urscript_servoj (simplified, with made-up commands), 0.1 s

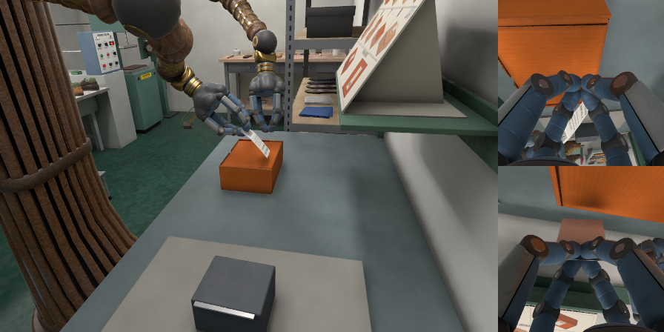R joints 16 79 -121 122 20 -100 70, 612 7 190, 77 -11 -63, 47 76 45, 5, tips 0 -13 177, 11 0 177, 0 12 176, -11 0 177. L joints 44 90 -118 101 97 -42 -90, 678 125 156, 6 -38 -92, 78 59 -20, 7, tips 0 13 179, 12 0 179, 0 -13 180, -13 0 179. Torso joints 471. Base. Camera 757 -877 500, -13 89 -44, 99 13 -4
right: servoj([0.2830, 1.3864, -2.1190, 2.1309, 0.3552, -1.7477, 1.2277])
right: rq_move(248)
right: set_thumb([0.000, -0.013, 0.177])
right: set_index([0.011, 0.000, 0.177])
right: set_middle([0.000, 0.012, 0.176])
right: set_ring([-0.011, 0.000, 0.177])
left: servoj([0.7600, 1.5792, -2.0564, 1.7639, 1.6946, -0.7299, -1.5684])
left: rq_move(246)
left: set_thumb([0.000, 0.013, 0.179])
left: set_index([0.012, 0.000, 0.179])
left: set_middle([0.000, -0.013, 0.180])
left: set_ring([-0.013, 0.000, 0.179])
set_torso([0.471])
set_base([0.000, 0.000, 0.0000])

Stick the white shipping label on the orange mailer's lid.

right: servoj([0.1977, 1.3141, -2.1474, 2.0704, 0.2107, -1.8403, 1.3536])
right: rq_move(255)
right: set_thumb([0.000, -0.009, 0.175])
right: set_index([0.003, 0.001, 0.173])
right: set_middle([0.001, 0.005, 0.172])
right: set_ring([-0.004, 0.000, 0.173])
left: rq_move(251)
left: set_thumb([0.000, 0.011, 0.178])
left: set_middle([0.000, -0.012, 0.179])
left: set_ring([-0.011, 0.000, 0.179])
set_base([0.000, 0.000, -0.0003])
